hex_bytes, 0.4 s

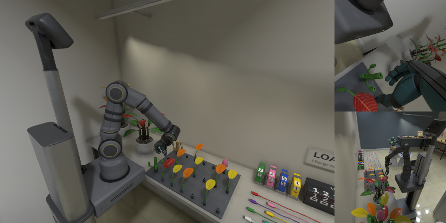R -39 534 778, 18 95 24, -79 -1 61, 30, tips 12 18 105, 20 61 106, 6 60 106. Base. Camera 715, -1 34 94, 100 2 0

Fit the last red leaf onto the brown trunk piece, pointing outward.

92778D9E8800800800A04800800800800800800800800800800800800
